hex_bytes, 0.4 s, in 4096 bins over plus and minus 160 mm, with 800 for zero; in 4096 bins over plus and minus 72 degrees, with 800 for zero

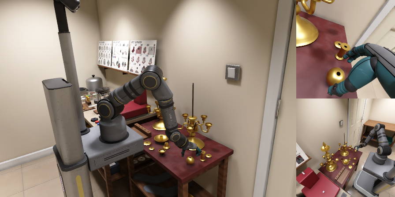R 196 643 951, -2 95 31, 100 0 7, 67, tips 12 -1 104, 20 79 106, 5 79 105. Base. Camera 704, -2 31 95, 100 6 0

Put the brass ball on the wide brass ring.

7D180888C8008008003BF80283E8008007F18008017D7800800800800
